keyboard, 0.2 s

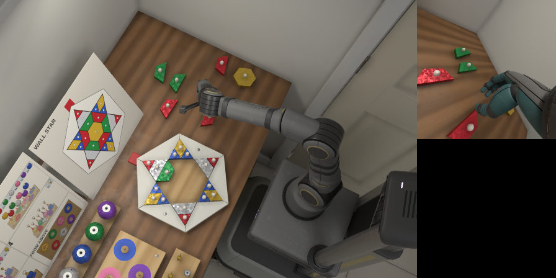R 127 1382 668, 2 100 -1, -2 1 100, 24, tips 12 21 104, 20 57 105, 5 58 106. Base. Camera 1461, 10 93 36, 99 -11 0

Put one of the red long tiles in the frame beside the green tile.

> d24 f4 w52 e5 j1
